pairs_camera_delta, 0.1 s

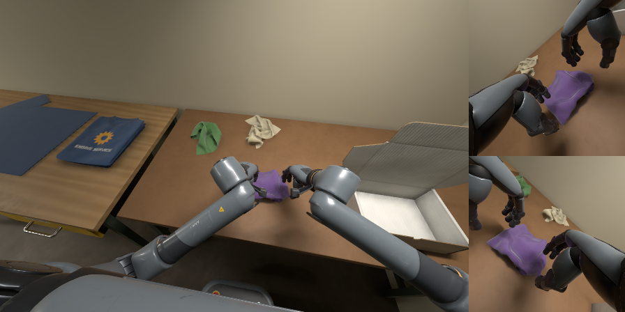R 198 112 605, -7 65 75, -10 -76 65, 49, tips 17 14 124, 27 80 125, 6 80 125, -16 80 121. L 54 107 614, 7 68 73, -38 69 -61, 50, tips 17 -13 124, 27 -80 124, 6 -80 125, -16 -80 121. Base. Head 9 49. Camera 624, 0 -66 -75

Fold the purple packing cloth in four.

R: position x=+0 y=+0 z=+0 grip=+1 thumb thumb_x=+0 thumb_y=+0 thumb_z=+0 index index_x=+0 index_y=+0 index_z=+0 middle middle_x=+0 middle_y=+0 middle_z=+0 ring ring_x=+0 ring_y=+0 ring_z=+0 | L: position x=+0 y=+1 z=+1 rotation rx=-0.3 ry=+0.3 rz=+0.4 grip=-2 thumb thumb_x=+0 thumb_y=-3 thumb_z=+0 index index_x=+0 index_y=+2 index_z=+0 middle middle_x=+0 middle_y=+3 middle_z=+0 ring ring_x=+0 ring_y=+2 ring_z=+0 | base forward=+0 left=+0 turn_left=+0.0
